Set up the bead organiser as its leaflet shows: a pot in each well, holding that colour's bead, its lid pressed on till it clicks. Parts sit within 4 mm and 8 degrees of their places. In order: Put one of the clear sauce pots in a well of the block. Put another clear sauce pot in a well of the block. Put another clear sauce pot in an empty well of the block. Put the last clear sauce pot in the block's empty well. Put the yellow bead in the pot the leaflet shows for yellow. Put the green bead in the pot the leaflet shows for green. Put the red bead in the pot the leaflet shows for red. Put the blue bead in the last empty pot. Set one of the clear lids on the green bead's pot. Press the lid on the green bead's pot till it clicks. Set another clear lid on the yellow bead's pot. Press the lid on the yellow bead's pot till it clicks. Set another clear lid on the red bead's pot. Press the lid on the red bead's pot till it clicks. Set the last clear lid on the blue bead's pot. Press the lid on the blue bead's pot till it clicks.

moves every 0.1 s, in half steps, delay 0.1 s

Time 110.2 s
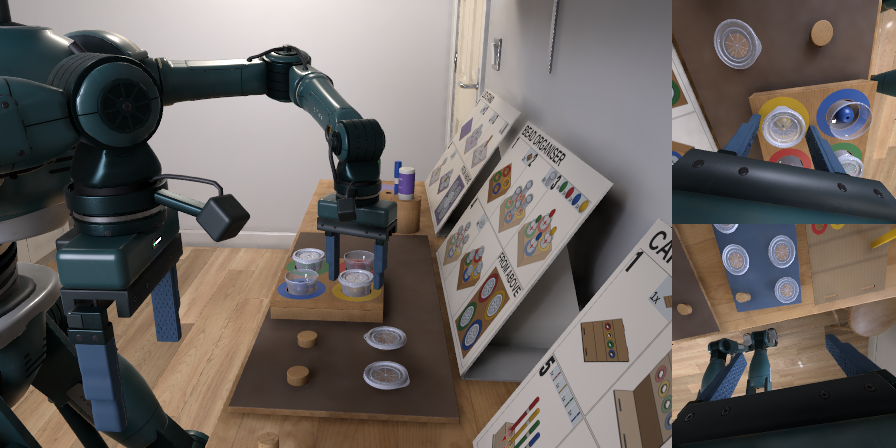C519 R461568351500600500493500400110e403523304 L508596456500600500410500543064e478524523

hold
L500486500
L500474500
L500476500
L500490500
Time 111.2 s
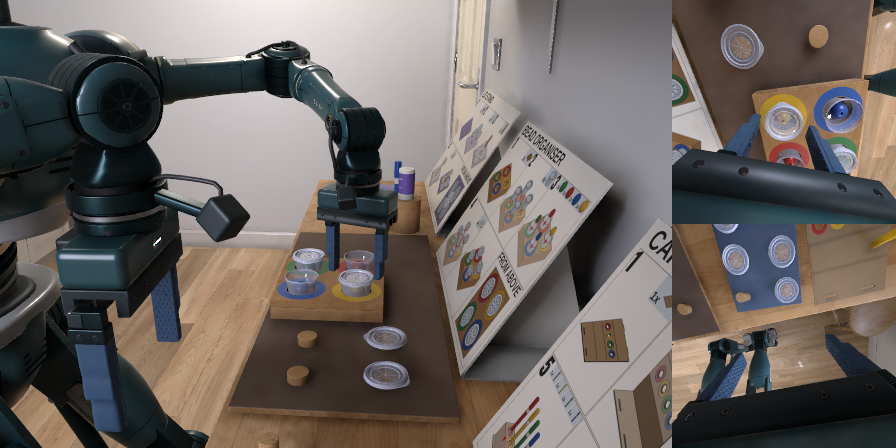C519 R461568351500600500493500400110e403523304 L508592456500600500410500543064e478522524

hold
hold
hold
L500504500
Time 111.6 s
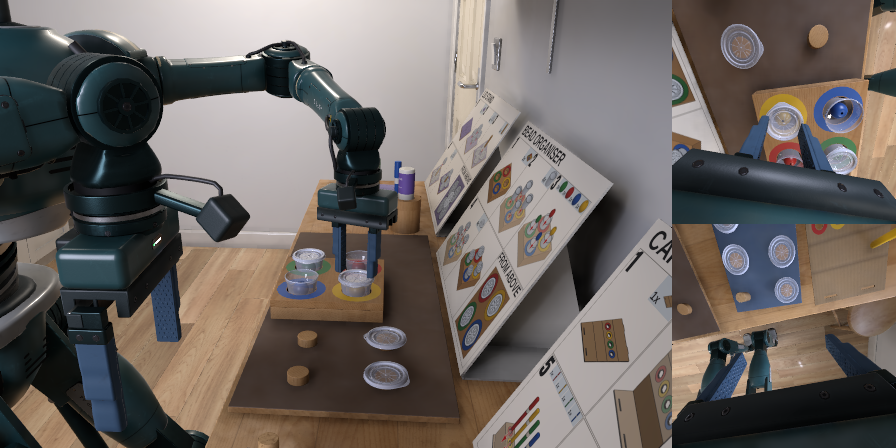C519 R461568351500600500493500400110e403523304 L508592456500600500410500543042e478522524

L500512500
L500514500
L500508500
hold
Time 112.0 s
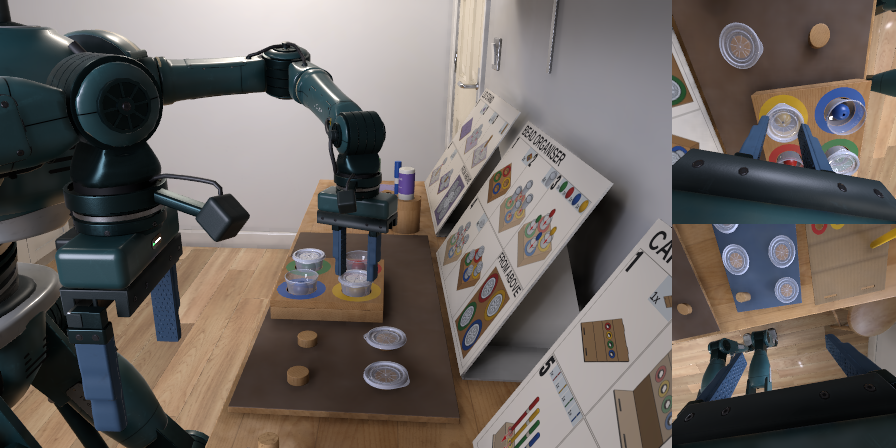C519 R461568351501600500493500400110e403523304 L508593456500600500410500543042e478522524

hold
L500512500
L500518500
L500524500
L499528502
hold
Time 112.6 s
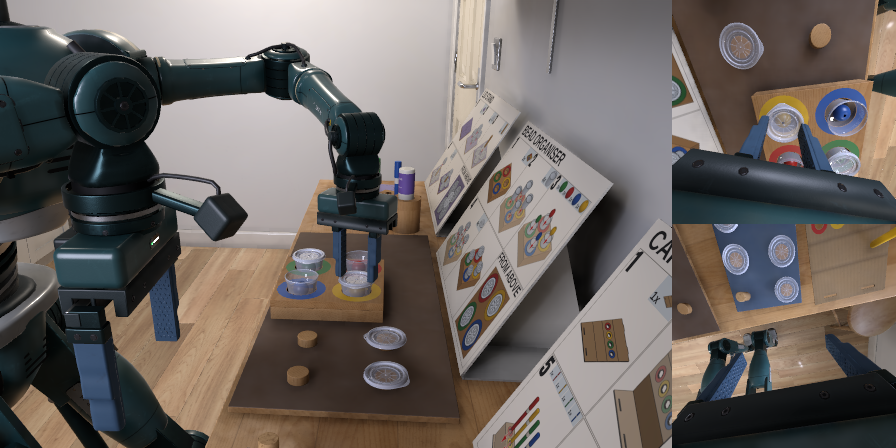C519 R461568351501600500493500400110e403523304 L508594456501600500410501543042e478523524

L499526502
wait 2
L499506502
L499486497502506501529
L508470472500534500500
L518460444498566499500
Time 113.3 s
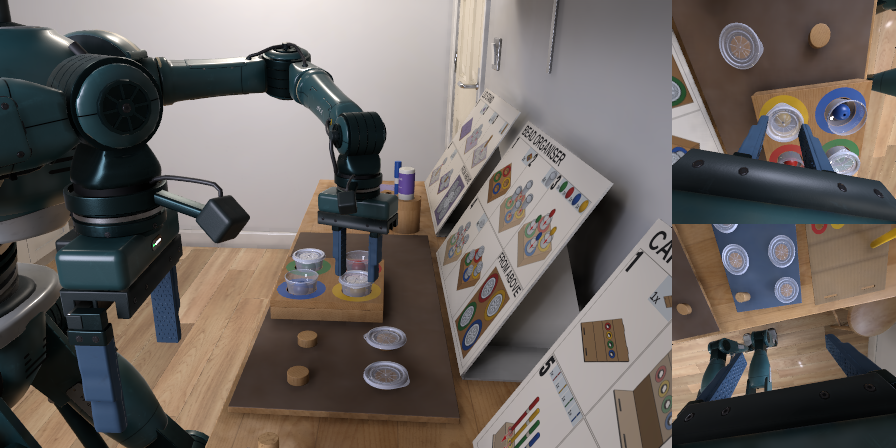C519 R461568351500600500493500400110e403523304 L508593456500600500410500544048e478522523

L524476433500588500500
L524498433500600500500e516502430
L522514437498604499500e513508432
L520522440498606499500
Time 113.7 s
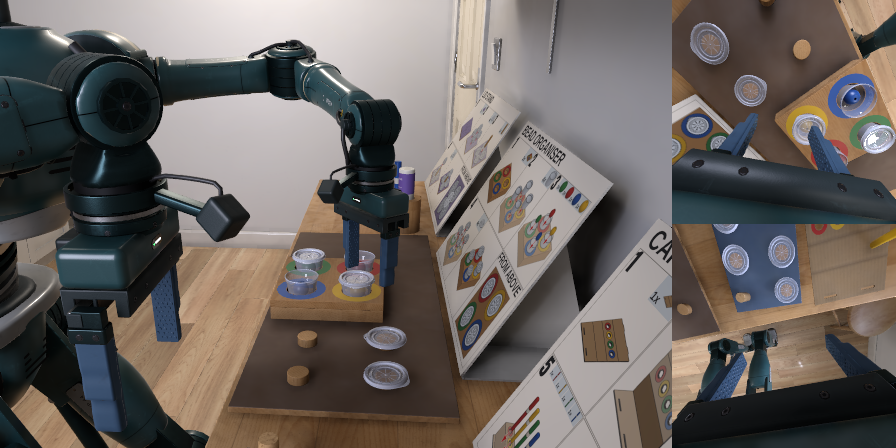C519 R461568351500600500493500400110e403523304 L513588443500600500450500587071e481521511

L520536445498606499500
L518546448498598499500
L511546465498572499500
L506540480499544497500
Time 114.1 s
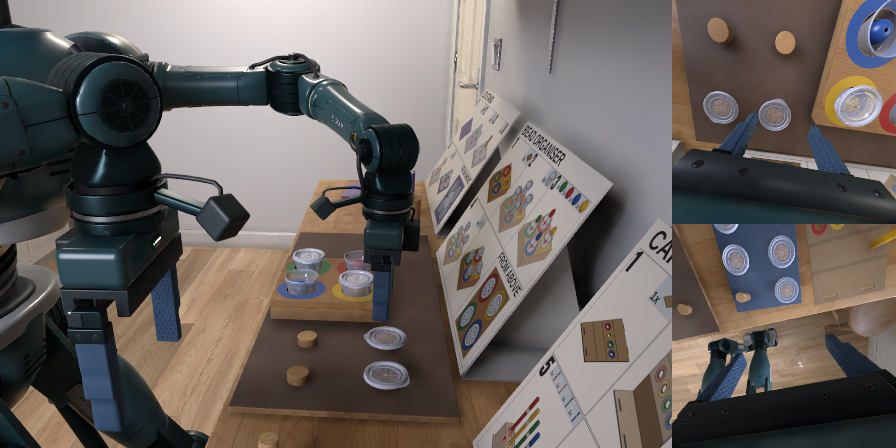C519 R461568351501600500493500400110e403523304 L517595431499600500524500597071e483527497

L504524493499520497500
hold
hold
hold
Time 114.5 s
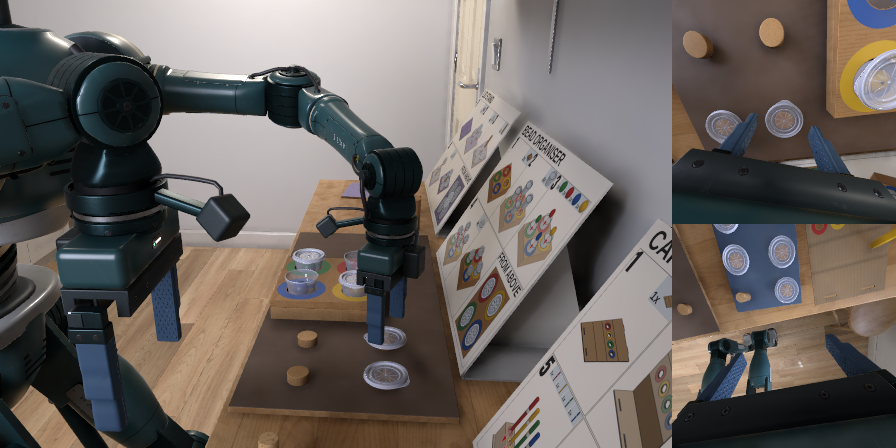C519 R461568351500600500493500400110e403523304 L518600428500600500543500590071e483530494

L500512500
L499524502500500500493
L497528501
L500522500
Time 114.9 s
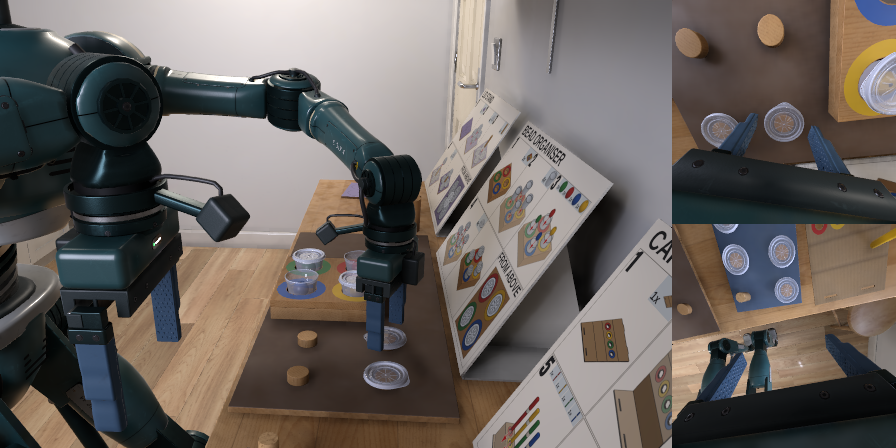C519 R461568351500600500493500400110e403523304 L517603428500600500543500590066e483532494

L498514499
hold
hold
L500500500500500500487
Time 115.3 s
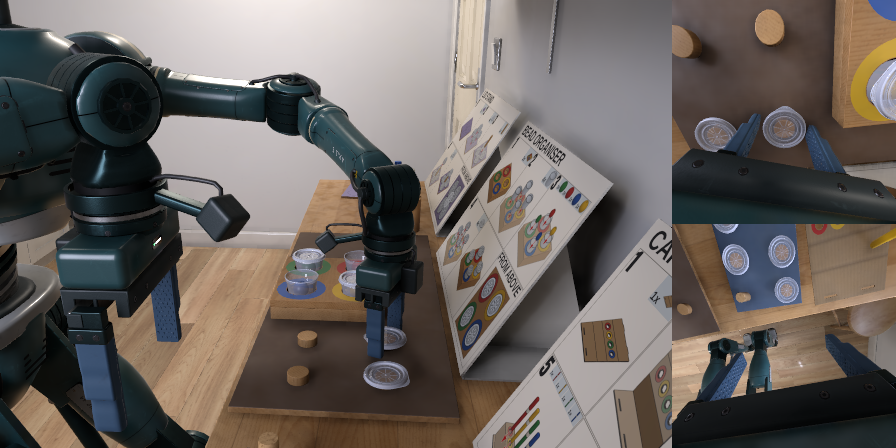C519 R461568351500600500493500400110e403523304 L517606428500600500543500590064e483533493

hold
hold
hold
L500500500500500500493
L500500500500500500504
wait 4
L500480500
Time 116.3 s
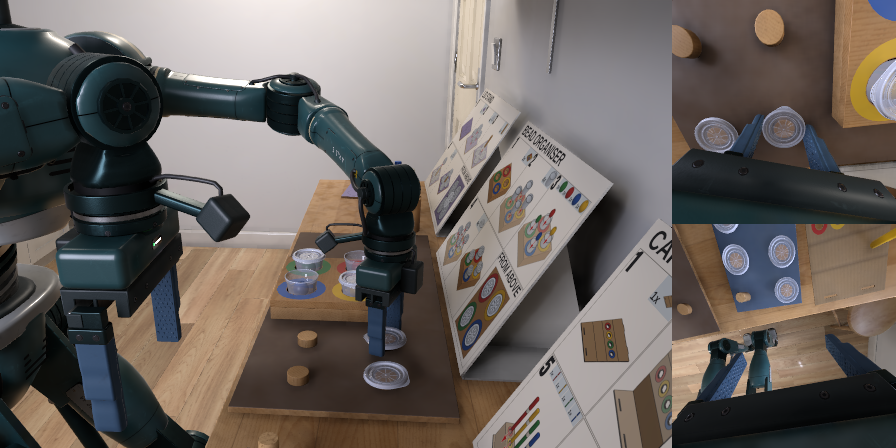C519 R461568351500600500493500400110e403523304 L517606428500600500543500590055e483533493

L500458504500496500500
L497436523500474500500
L494430546501448503500
L491440570501422503500
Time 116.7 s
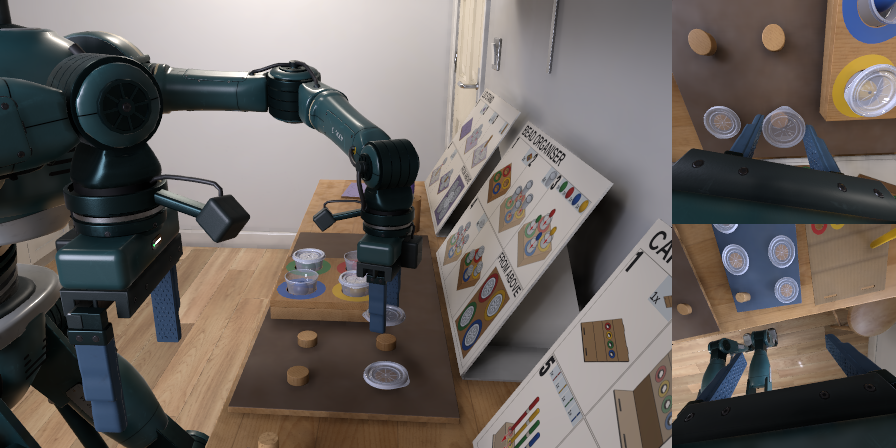C519 R461568351500600500493500400110e403523304 L517596431501600500531500595055e483529497

L486462587502406501500
L486478592502398501500
L487488590501396503500
L487496590501396503500
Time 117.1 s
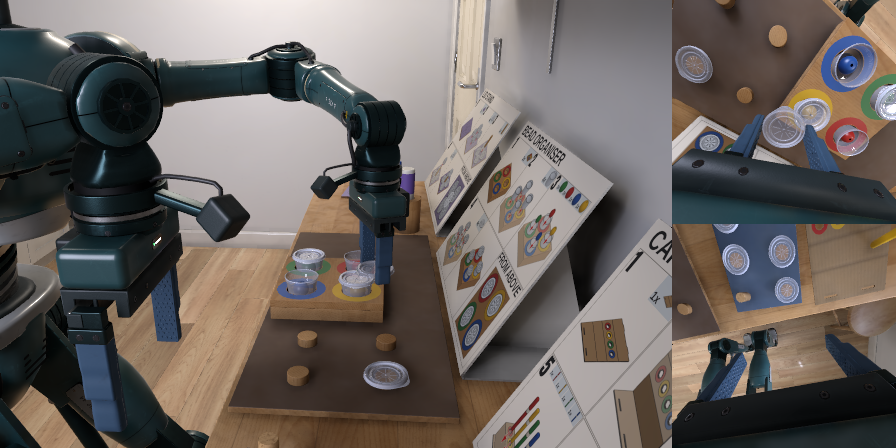C519 R461568351500600500493500400110e403523304 L514588449500600500463501593055e481522514

L487500590502398501500e471488577
L487506590502406501500e466488573
L488510588502420501500
L490512571502444501500
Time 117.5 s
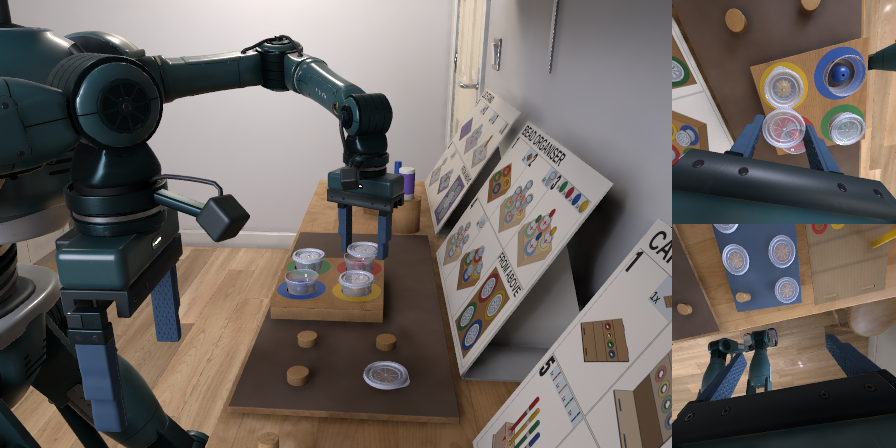C519 R461568351500600500493500400110e403523304 L511589469500600500411500545055e474520531

L494510546500470500500
L498508521500488500500
L499504506
hold
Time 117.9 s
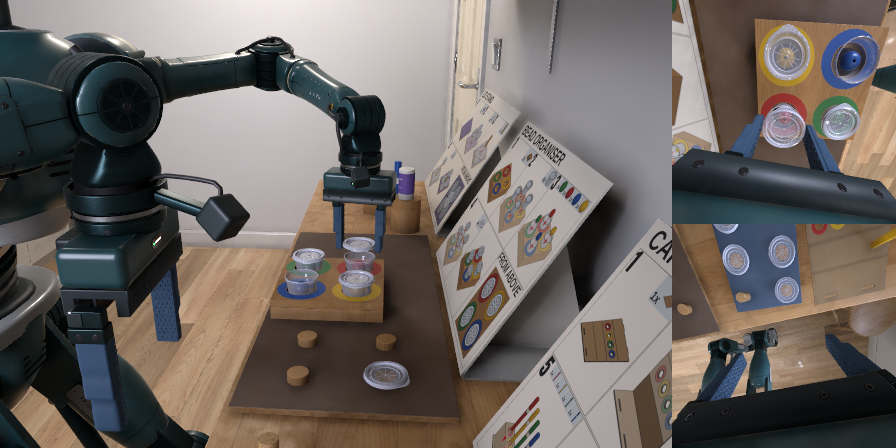C519 R461568351500600500493500400110e403524304 L510590477500600500404501526055e469521540

hold
L500514500
L502524501
L502524501
L500516500
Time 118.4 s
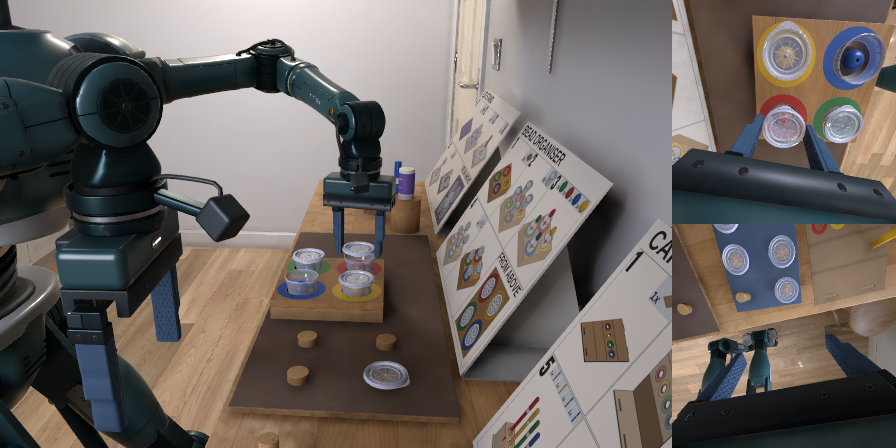C519 R461568351500600500493500400110e403524304 L510593477500600500404500527055e469522539

L500510500
L500506500500500500510
L500504500499500502508
hold
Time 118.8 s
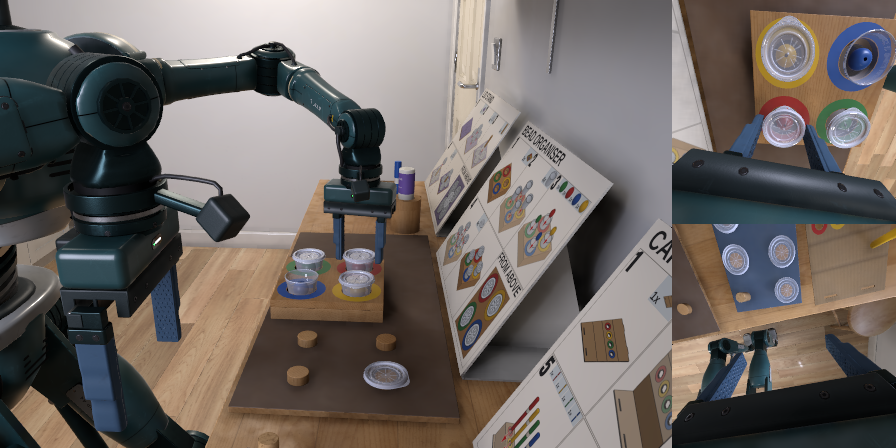C519 R461568351500600500493500400110e403524304 L510596478500600500404500527060e470523539

L500498500500500500500
hold
hold
hold
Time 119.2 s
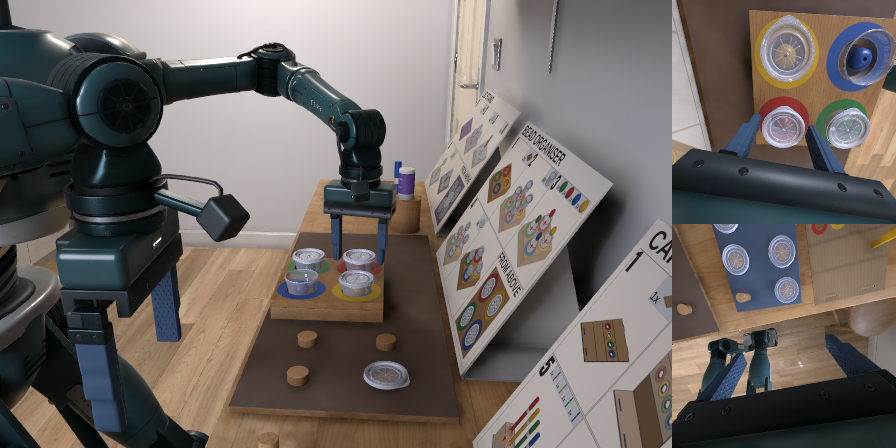C519 R461568351500600500493500400110e403524304 L510596478500600500404500527063e470523539

L502486501
L502474501
L500478500
L500490500
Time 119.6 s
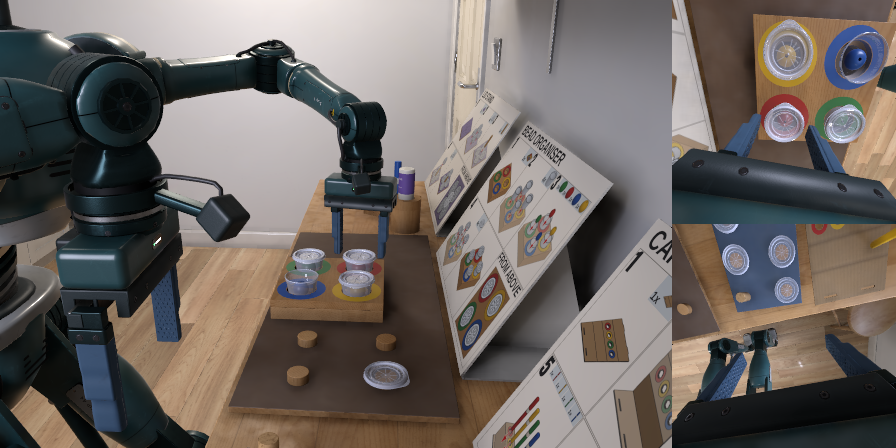C519 R461568351500600500493500400110e403524304 L510592478500600500404500527063e469522540

hold
hold
L500500500500500500478
hold
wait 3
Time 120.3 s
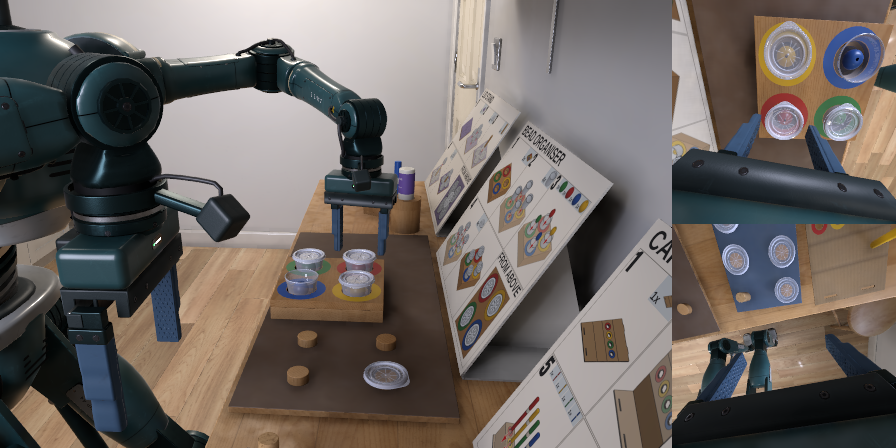C519 R461568351500600500493500400110e403524304 L510592478500600500404500527063e469521540

hold
hold
hold
L500502500
L500510500
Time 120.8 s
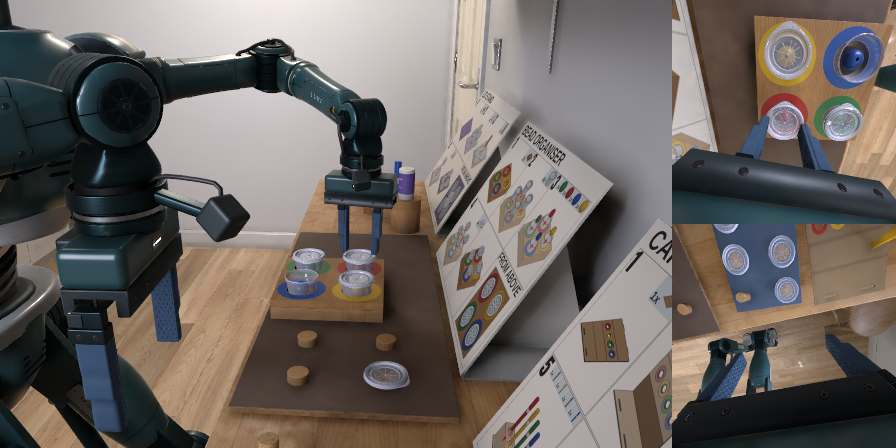C519 R461568351500600500493500400110e403524304 L510592478500600500404500527041e469521540

L498516499
L498512499
hold
hold
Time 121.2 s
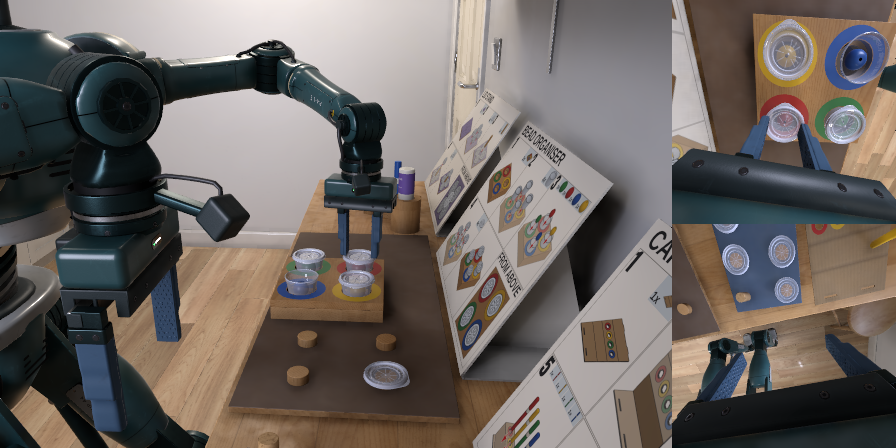C519 R461568351501600500493500400110e403524304 L510593478500600500404500527041e469522539

L500512500
L500518500
L499524502
L499528502
hold
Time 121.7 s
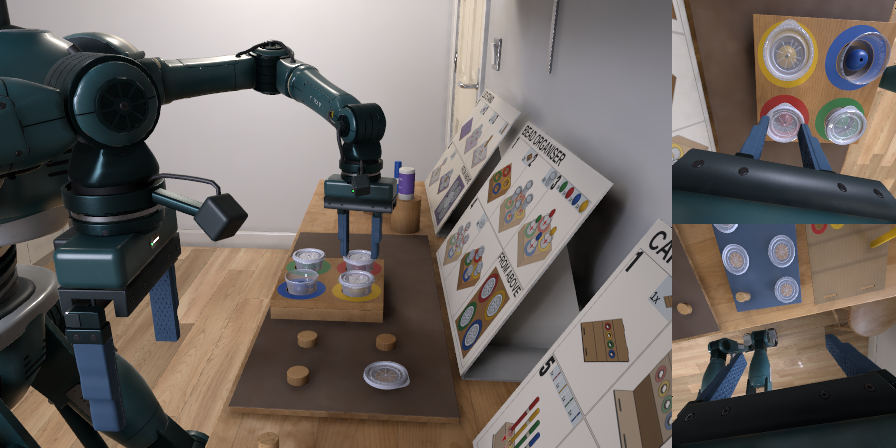C519 R461568351501600500493500400110e403524304 L510593477501600500404501527041e470522539

hold
R517502516500500500461 L499506502
R533502531 L496484503501506503540
R555506551499500502500 L494450508500532500540
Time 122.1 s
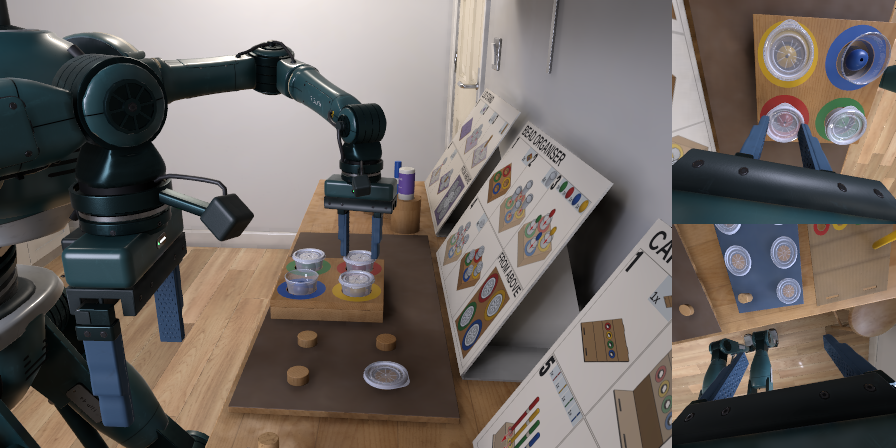C519 R463569353501600500493500400100e405523304 L510593478500600500404500527041e470522539

R567512567 L487422511498564499540
R577522577 L480424521498586499540e478470525
R583532582 L474440529500598500540e474476529
R585540583 L469454533500604500539e469482533
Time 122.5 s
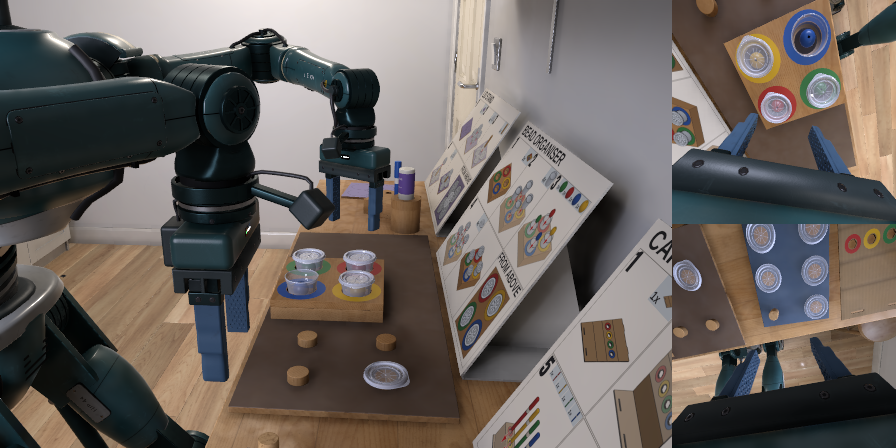C519 R478572367499600499493499400071e425518310 L507579481500600500428500569076e466517543

R583546582 L466464534500606500500
R582552581e598506572 L466470534498604499500
R581558578e589512576 L466476534499604502500
R580562576 L465480536500604500500
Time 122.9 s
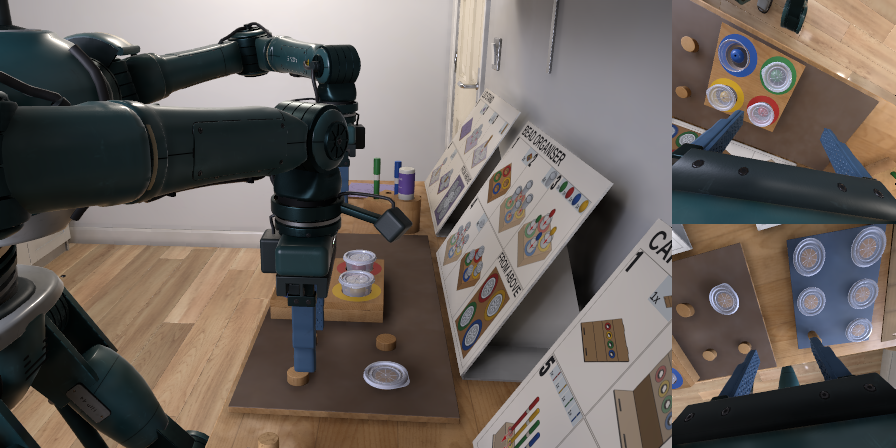C519 R495582385499600499493499400071e448517324 L500571488501600500497500600110e459515551

R577564572 L465484536500604500500
R569564566 L463486537500604500500
R561558557 L463488537499604502500
R544546541 L462490539499604502500
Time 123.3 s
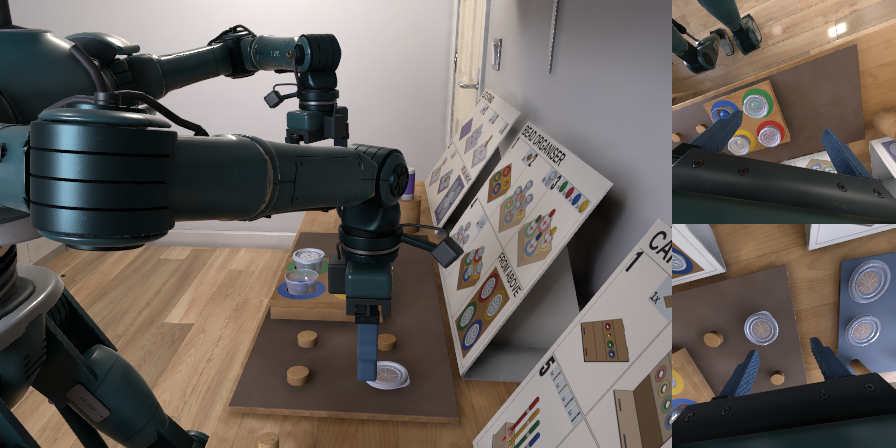C519 R510596400499600500493500400071e464523341 L492568496500600500567500574110e451517558

R529530526 L462492539498604499500e449506532
R515516510 L458494541498604499500e445506532
L456494545500604500500
L452500549500602500500
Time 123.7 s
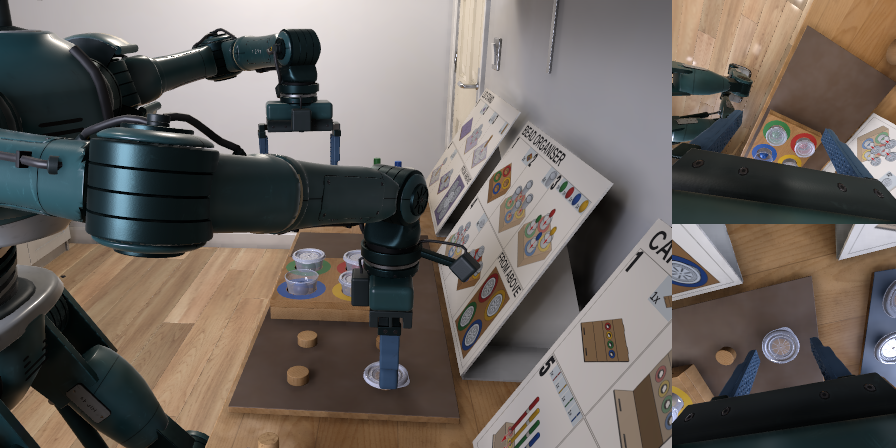C519 R515601405500600500493500400071e468528350 L483566505500600500600500506110e440519565

L451506551500596500500
L458510541500572500500
R500500500 L472512528500542500500
L486510513500518500500
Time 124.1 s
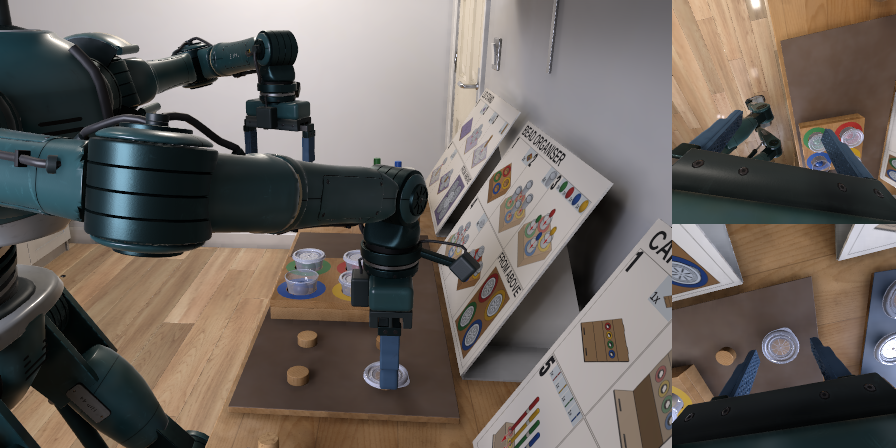C519 R515601405500600500493500400071e468528349 L474567514500600500586500448110e426523571

L495504504
hold
hold
R499512506
R497524510500500500492
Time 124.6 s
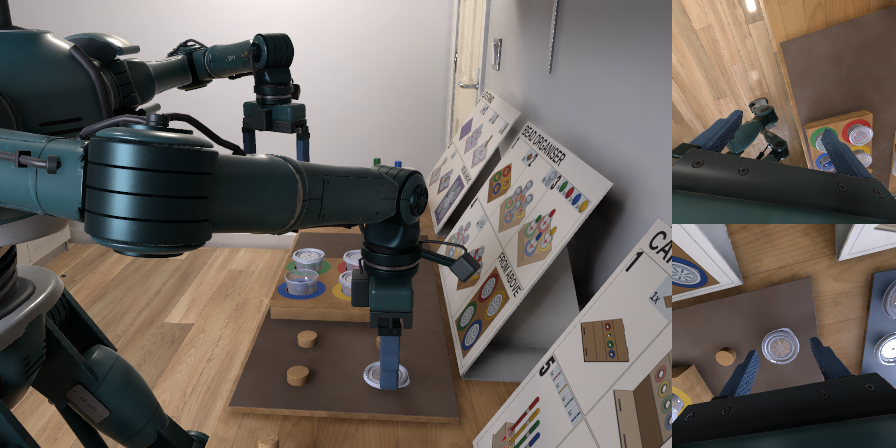C519 R515602405500600500493500400071e468528349 L473568515500600500583500444110e423524571

R496528507
R499522502
R500514500
hold
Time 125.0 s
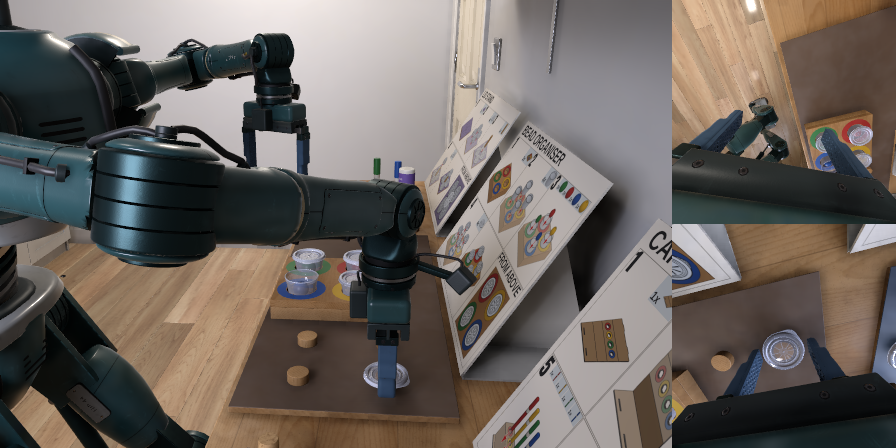C519 R515606407500600500493500400063e469531351 L473568515500600500583500445110e423524571

hold
R500500500500500500487
hold
hold
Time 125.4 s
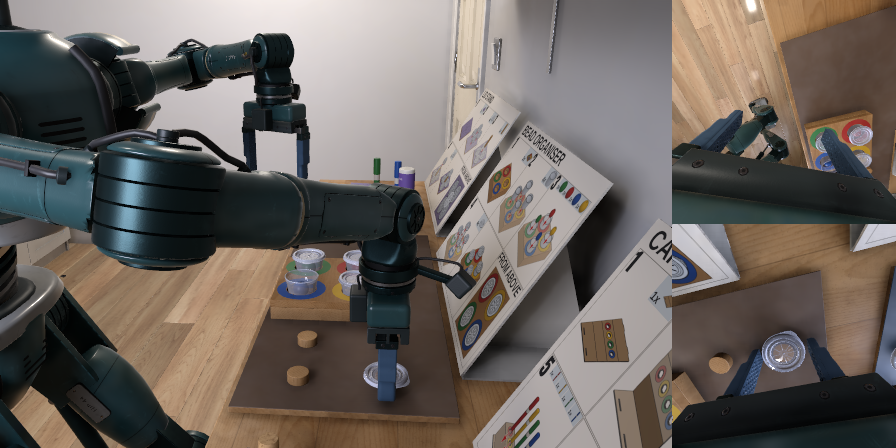C519 R515607407500600500493500400058e469531351 L473568515500600500583500445110e423524571

hold
hold
R500500500500500500494
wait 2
R499480502500502500500
R496460507500506500500
R486444527500518500500
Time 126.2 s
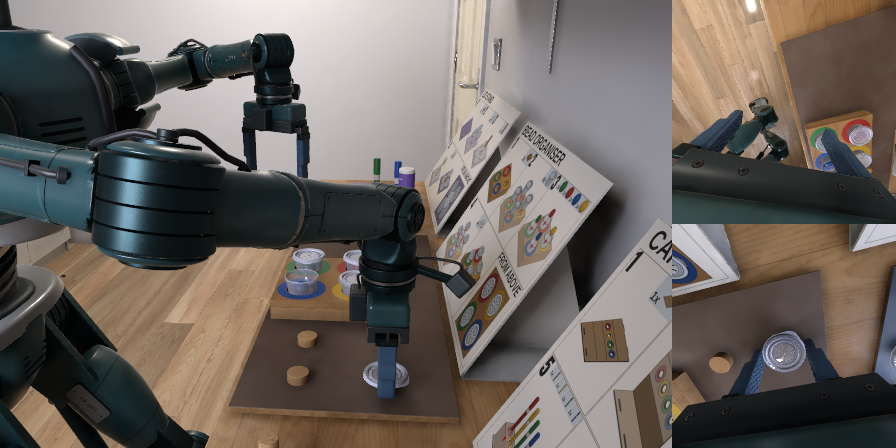C519 R515606407500600500492500400054e469530351 L473568515500600500583500445110e423524571

R473440551500532500500
R459446578500546500500e512462533
R449458593500558500500
R443470601502566501500
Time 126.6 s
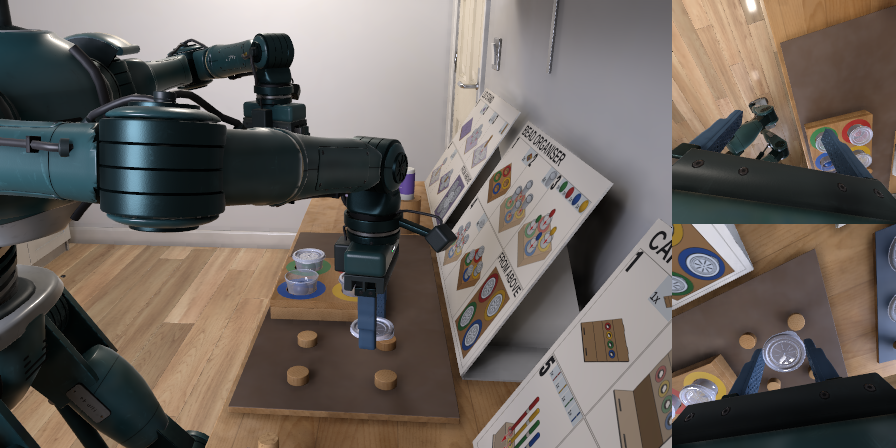C519 R509594417500600500471500404054e470523354 L473568515500600500583500445110e423524571

R444480604502570501500
R443492605501568503500
R444498604500564500500
R450504596500552500500
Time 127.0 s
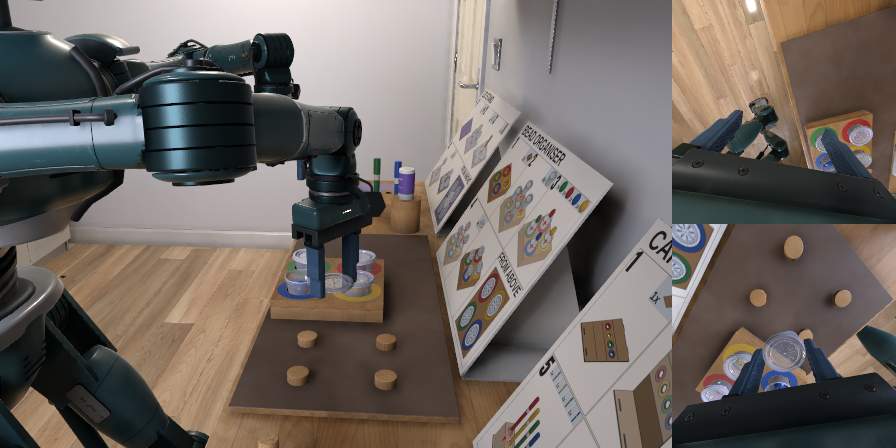C519 R497589439500600500429500430054e474520369 L473568515500600500583500445110e423524571

R457508582502540501500
R467512559502526501500
R479512536501514498500
R491508518
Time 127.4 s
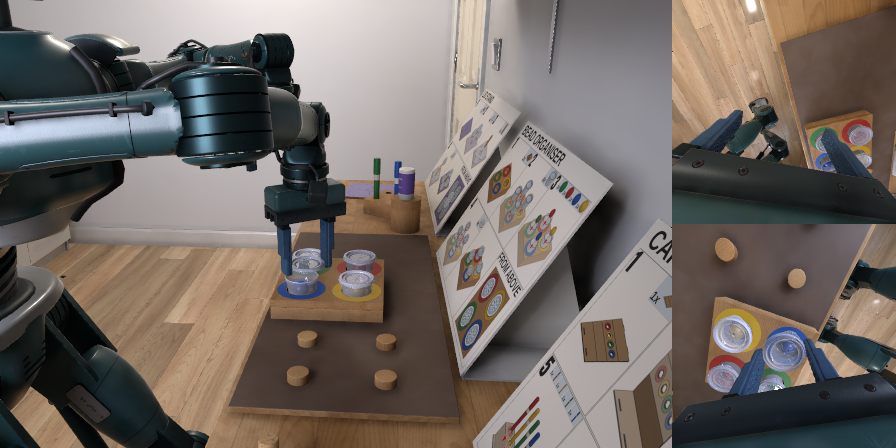C519 R487591456500600500411500455054e475521383 L473568516500600500583500445110e423524571

hold
hold
hold
R499514502
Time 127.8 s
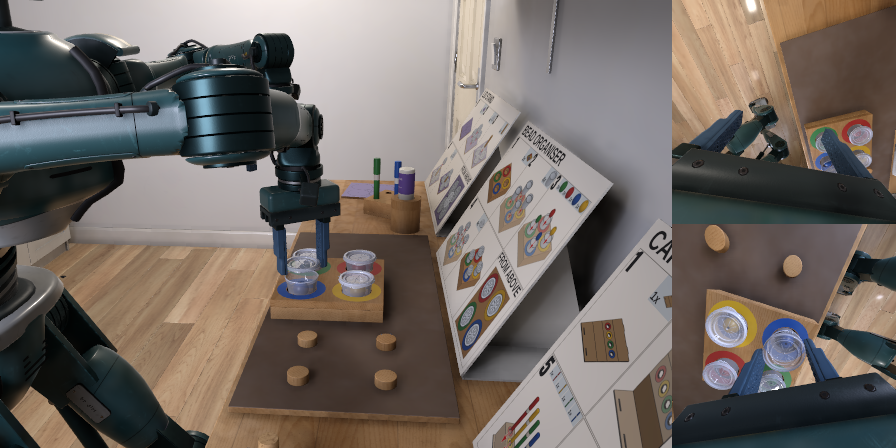C519 R486592458500600500410500457054e475521385 L473568515500600500583500445110e423524571

R499524502
R499522502
R500514500
R500510500
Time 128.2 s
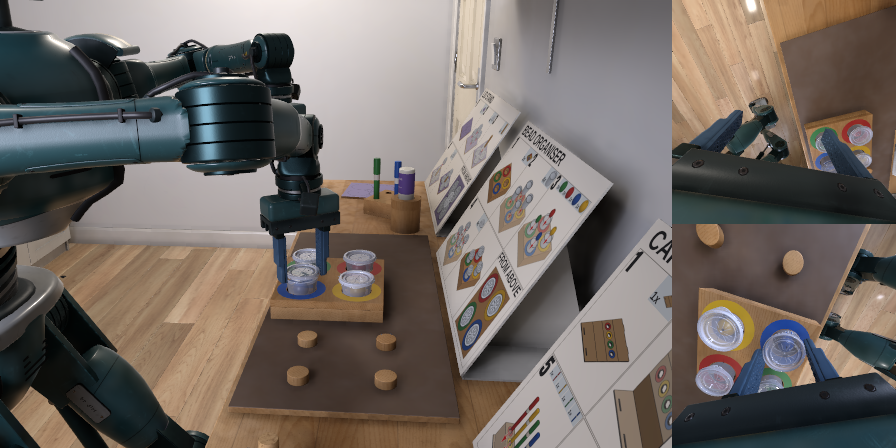C519 R486595458500600500410500456054e475523386 L473568515500600500583500445110e423524571

R500508500500500500510
R500504500500500500508
hold
hold
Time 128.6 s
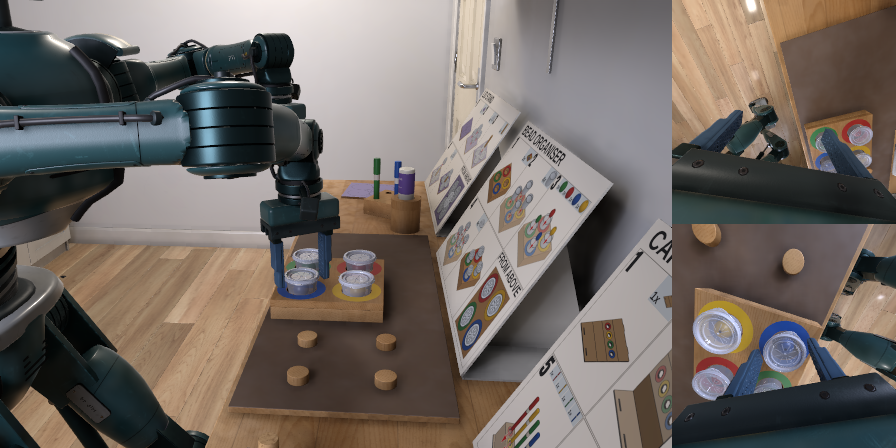C519 R486597458500600500410500456062e475524386 L473568515500600500583500445110e423524571

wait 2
R500486500
R498474499
R498476499
hold
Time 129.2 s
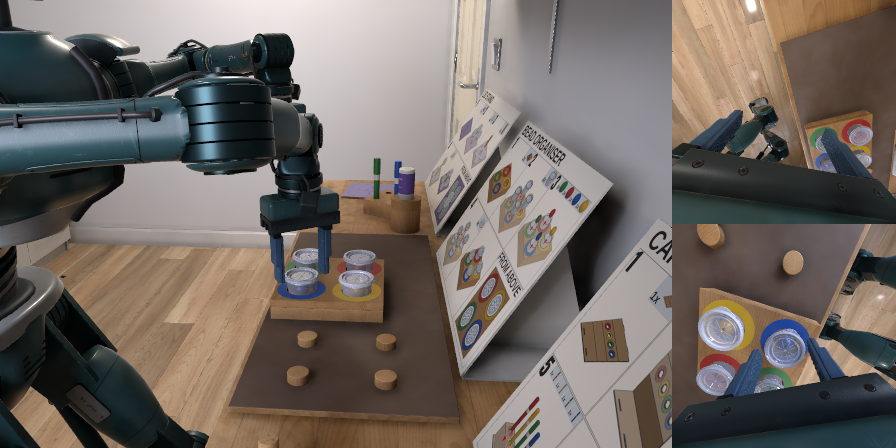C519 R486594458500600500410500456062e475522386 L473568515500600500583500445110e423524571

R500496500
R500498500500500500478
hold
hold
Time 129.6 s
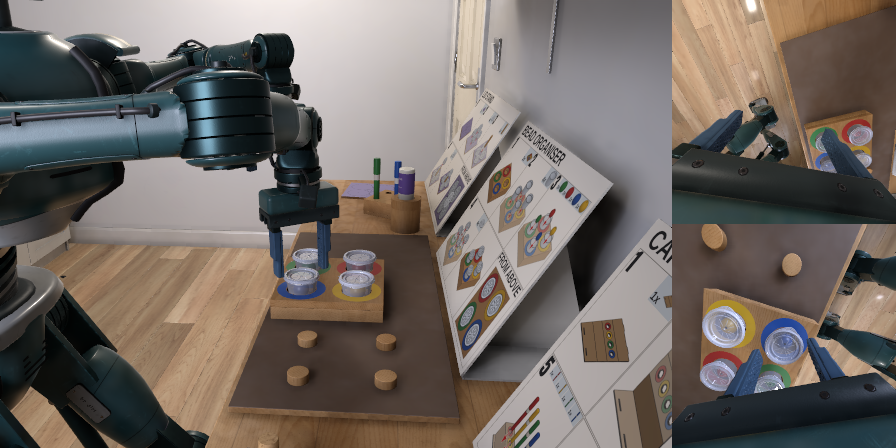C519 R486592458500600500410500456059e475522385 L473568515500600500583500445110e423524571

hold
R500502500
R500510500
R500516500
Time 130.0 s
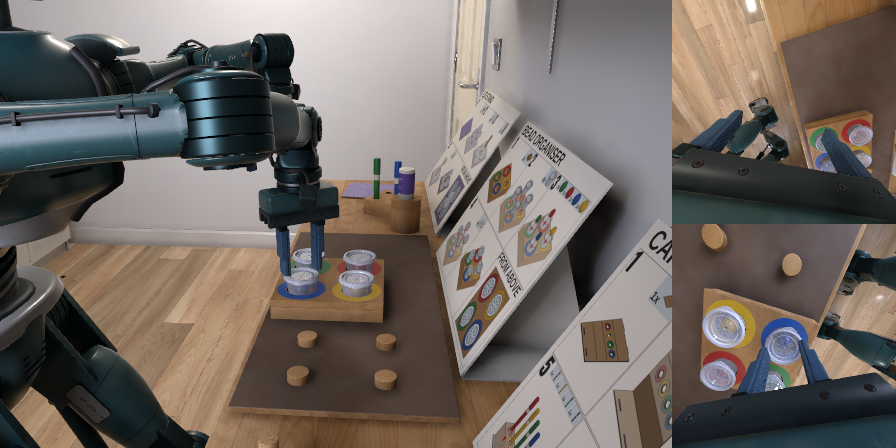C519 R486592458500600500410500456040e475522385 L473568515500600500583500445110e423524571

R500512500
R500506500
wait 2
R500512500
R500518500
R500524500
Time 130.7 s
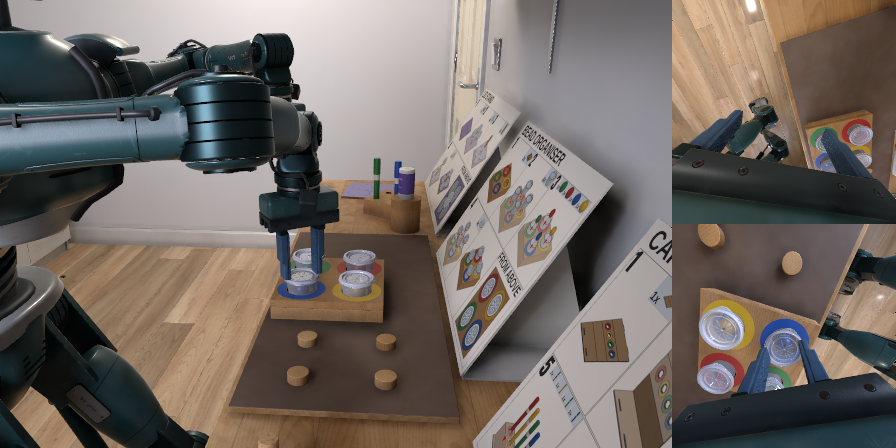C519 R486594458500600500410500457040e475523386 L473568515500600500583500445110e423524571

R500528500499500502500
hold
hold
R500510500
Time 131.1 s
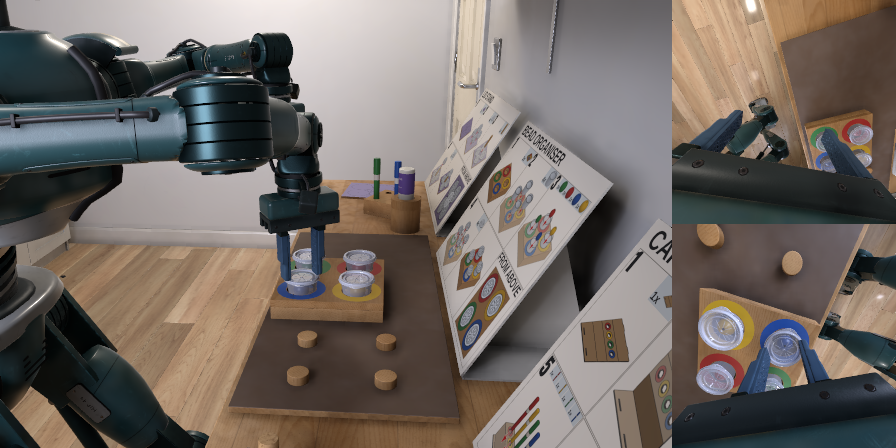C519 R486594458500600500410500457040e475523386 L473568515501600500583499445110e423524571

R498488499500500500540
R496454498500500500540
R492418494500500500540
R482400482500500500540
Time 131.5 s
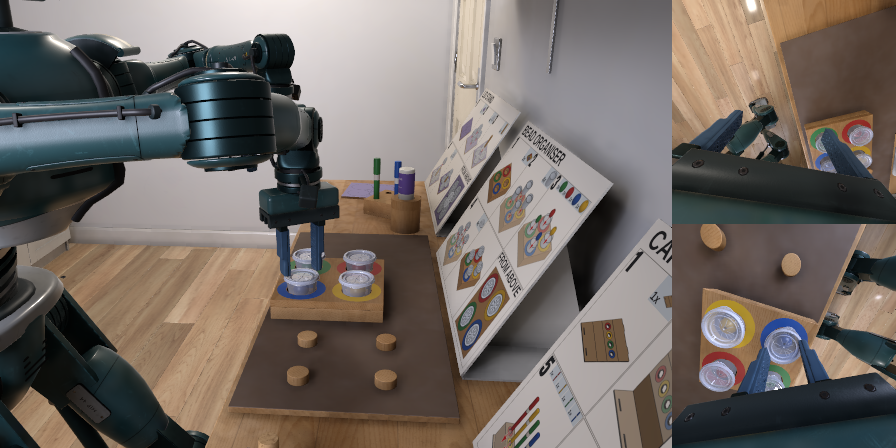C519 R486590458500600500410500457040e475521385 L473568516500600500583500445110e423525571

R470400466500500500540
R454414449500500500540
R440432437500500500540e483452433
R438458434499500502540e482464432
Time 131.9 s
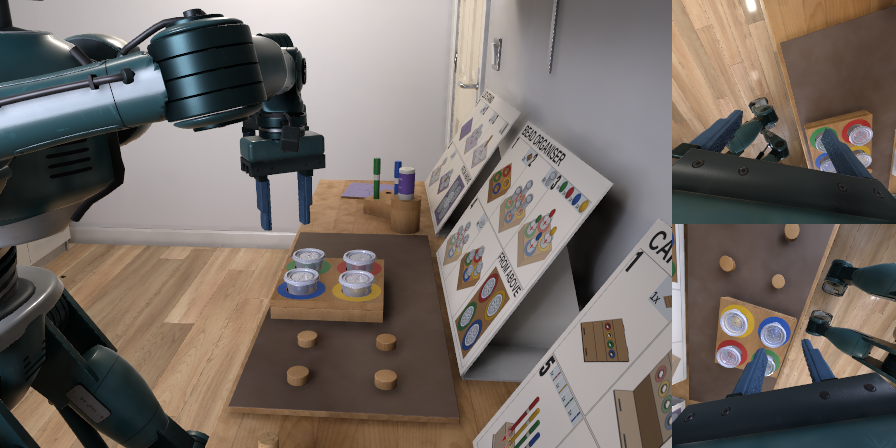C519 R480570451501600500410501457053e473510377 L473568516500600500583500445110e423524571

R442480438499500502540
R458500455499500502539
R474510473
R487510486
